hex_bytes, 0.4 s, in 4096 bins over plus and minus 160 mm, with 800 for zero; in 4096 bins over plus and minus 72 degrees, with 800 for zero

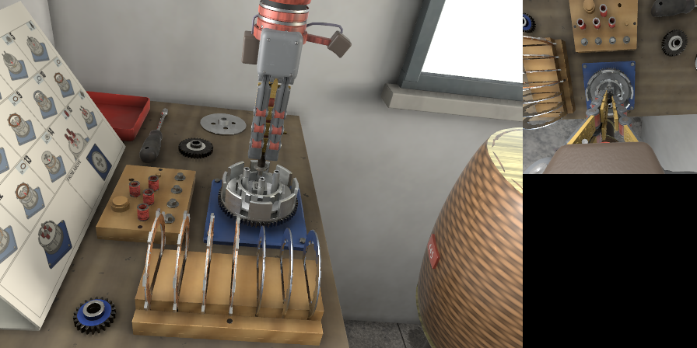R 40 301 543, -1 100 0, -1 0 100, 8. Base. Camera 1256, 6 55 84, 99 -12 0

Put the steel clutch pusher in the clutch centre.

7D97F7853800800800FFF800800800
